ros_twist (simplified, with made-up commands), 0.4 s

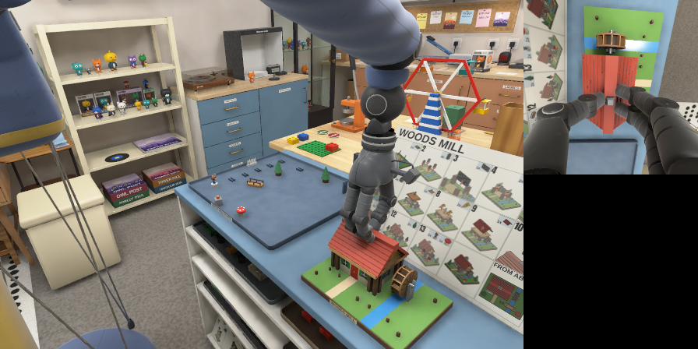R 510 -779 133, -5 0 -100, -98 19 5, 12, tips 0 -19 176, 15 15 178, -15 16 178. Camera -47 -1036 544, 63 64 -43, 69 -72 -7

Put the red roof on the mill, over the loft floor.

twist: {linear: {x: 0.001, y: -0.001, z: 0.003}, angular: {x: 0.00, y: 0.00, z: 0.00}}
gripper: {position: 0.017}
thumb: {thumb_x: 0.000, thumb_y: -0.052, thumb_z: 0.019}
index: {index_x: 0.000, index_y: 0.048, index_z: 0.016}
middle: {middle_x: 0.000, middle_y: 0.044, middle_z: 0.013}
